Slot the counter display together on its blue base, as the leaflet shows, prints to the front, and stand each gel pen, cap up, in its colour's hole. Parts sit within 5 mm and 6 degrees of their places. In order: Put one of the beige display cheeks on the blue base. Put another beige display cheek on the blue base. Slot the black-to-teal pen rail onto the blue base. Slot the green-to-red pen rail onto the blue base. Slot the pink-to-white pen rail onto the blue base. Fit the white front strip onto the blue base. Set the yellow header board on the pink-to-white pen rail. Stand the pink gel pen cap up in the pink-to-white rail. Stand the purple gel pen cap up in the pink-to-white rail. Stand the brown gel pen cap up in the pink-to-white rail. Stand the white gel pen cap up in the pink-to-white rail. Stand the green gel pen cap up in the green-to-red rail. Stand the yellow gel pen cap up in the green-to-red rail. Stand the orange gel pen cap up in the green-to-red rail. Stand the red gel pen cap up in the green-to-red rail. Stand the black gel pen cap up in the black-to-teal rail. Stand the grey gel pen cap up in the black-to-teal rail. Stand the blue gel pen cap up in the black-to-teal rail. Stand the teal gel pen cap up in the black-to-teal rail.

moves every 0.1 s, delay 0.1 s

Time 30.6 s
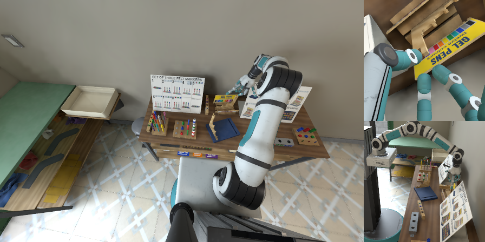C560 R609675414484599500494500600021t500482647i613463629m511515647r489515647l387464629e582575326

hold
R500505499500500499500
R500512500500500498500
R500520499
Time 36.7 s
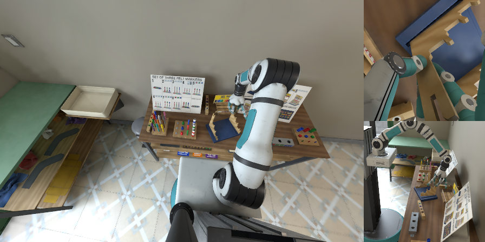C560 R599692382508596472405499469003t500491646i600467640m506507648r494507647l411471645e572567324

R501504499501500501500
R500504500
R500504500
R499503502
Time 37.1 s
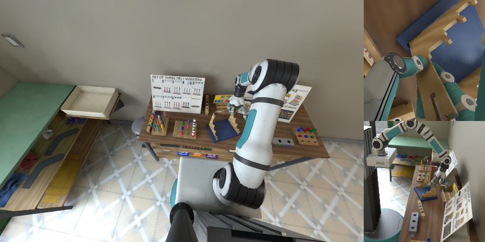C560 R599695382506596473405497469002t500491646i600467640m504508647r496508647l411471645e573568325

R499502503m492486490r508487491
R498501503
R498500504
R499501503501500500500
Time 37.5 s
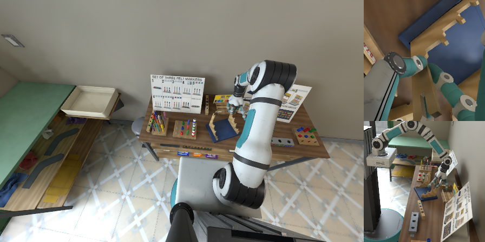C560 R598696384506596473405497469001t500491646i600467640m504507647r496507646l411471645e573570326

R500503500502500500500
R501504497503500501500
R502503496503500501500
R502502495503500501500
